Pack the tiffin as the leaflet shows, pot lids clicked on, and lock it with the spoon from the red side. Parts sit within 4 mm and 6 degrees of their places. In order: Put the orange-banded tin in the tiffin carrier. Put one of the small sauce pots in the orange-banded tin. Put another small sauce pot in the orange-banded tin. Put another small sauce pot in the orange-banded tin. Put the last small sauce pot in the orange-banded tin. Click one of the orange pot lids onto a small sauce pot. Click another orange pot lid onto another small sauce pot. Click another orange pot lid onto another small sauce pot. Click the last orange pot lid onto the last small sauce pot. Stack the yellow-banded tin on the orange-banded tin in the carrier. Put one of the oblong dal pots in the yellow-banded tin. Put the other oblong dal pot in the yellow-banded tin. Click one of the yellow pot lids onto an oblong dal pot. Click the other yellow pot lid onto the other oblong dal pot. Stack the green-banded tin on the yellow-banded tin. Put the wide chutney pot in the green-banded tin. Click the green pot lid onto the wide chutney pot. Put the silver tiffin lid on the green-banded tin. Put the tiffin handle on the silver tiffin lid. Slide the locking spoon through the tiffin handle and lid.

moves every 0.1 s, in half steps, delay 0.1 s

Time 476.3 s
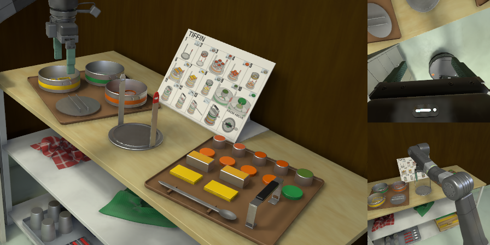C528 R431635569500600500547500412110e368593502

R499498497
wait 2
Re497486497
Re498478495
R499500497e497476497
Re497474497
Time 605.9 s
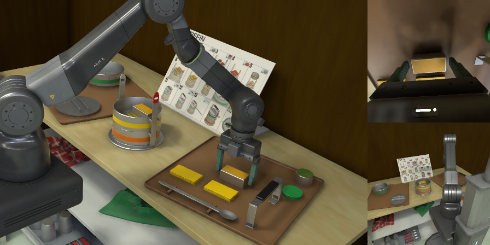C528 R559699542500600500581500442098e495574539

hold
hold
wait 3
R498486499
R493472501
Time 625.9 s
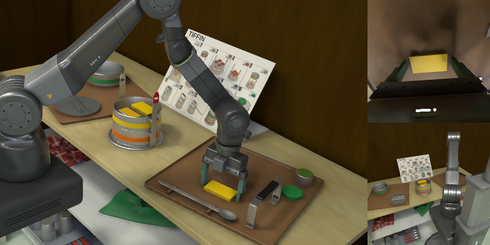C528 R548703527500600500581500442105e493570531

hold
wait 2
R497498501
hold
hold
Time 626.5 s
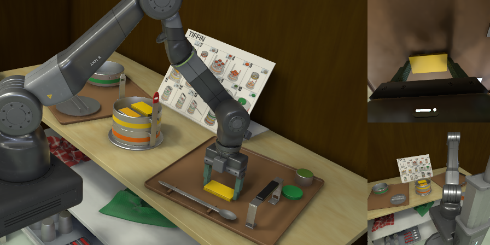C528 R548703527500600500581500442086e493570531

hold
R498484499
R495468502
R478450517500502500500
R458438532500504500500
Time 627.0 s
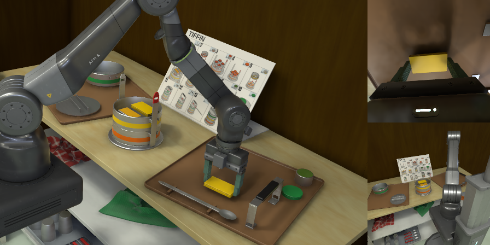C528 R546697529500600500581500441086e489565531

R439442546500504500500
R427454554500504500500
R421462558500506500500
R419464557502506501500
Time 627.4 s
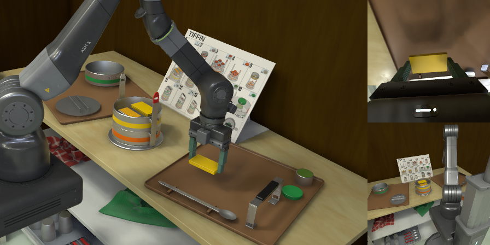C528 R532686540501600500579499438086e474555536

R418468556502506501500
R416470556500506500500
R416470556499506502500
R416468556501506503500
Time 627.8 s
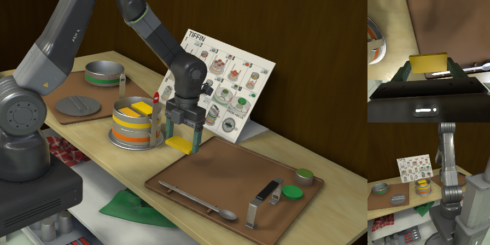C528 R514679553501600499576499435086e460547540

R416470556502506501500
R416470556500506500500
R419470557500506500500
R421470560502506501500
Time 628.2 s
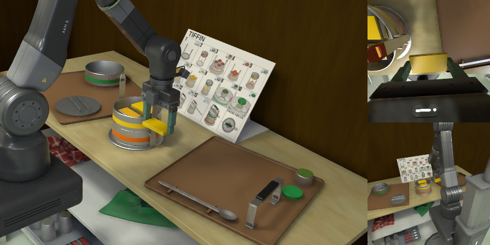C528 R496673566501600499572499431086e444541541

R423468565501506503500
R427470569501506503500
R438474574502504501500
R450478577500504500500
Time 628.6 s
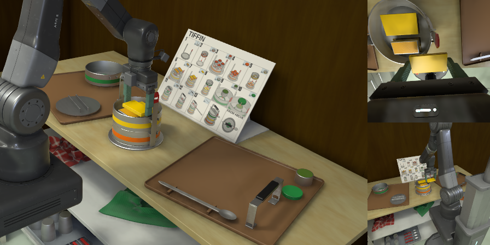C528 R481667581500600500570500428086e433538542

R470484570500504500500
R489492558502504501500
R498498536
R502500516
